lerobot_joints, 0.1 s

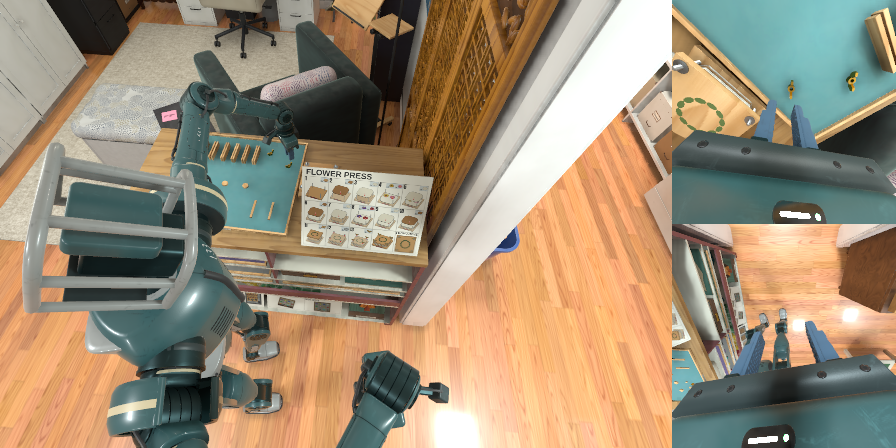R joints 132 51 -112 103 -62 96 49, 421 -245 1243, 0 0 -100, -1 -100 0, 58. L joints -8 103 -33 76 117 -53 -5, 296 662 952, 2 2 -100, -35 94 1, 22. Torso joints 496. Base. Camera 330 -289 1952, 9 51 -85, 99 -15 1
{"right_j1.pos": 132.3, "right_j2.pos": 50.7, "right_j3.pos": -111.5, "right_j4.pos": 102.8, "right_j5.pos": -62.2, "right_j6.pos": 96.2, "right_j7.pos": 49.3, "right_grip.pos": 53, "left_j1.pos": -8.4, "left_j2.pos": 102.9, "left_j3.pos": -33.4, "left_j4.pos": 76.0, "left_j5.pos": 116.6, "left_j6.pos": -53.2, "left_j7.pos": -4.8, "left_grip.pos": 20, "t1.pos": 496.1, "forward.pos": 0.0, "left.pos": 0.0, "turn_left.pos": 0.0}

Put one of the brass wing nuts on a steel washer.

{"right_j1.pos": 132.3, "right_j2.pos": 50.8, "right_j3.pos": -111.5, "right_j4.pos": 102.8, "right_j5.pos": -62.3, "right_j6.pos": 96.2, "right_j7.pos": 49.3, "right_grip.pos": 53, "left_j1.pos": -11.0, "left_j2.pos": 97.4, "left_j3.pos": -29.7, "left_j4.pos": 71.8, "left_j5.pos": 113.4, "left_j6.pos": -54.2, "left_j7.pos": 1.6, "left_grip.pos": 20, "t1.pos": 496.2, "forward.pos": -0.3, "left.pos": -0.1, "turn_left.pos": 0.0}
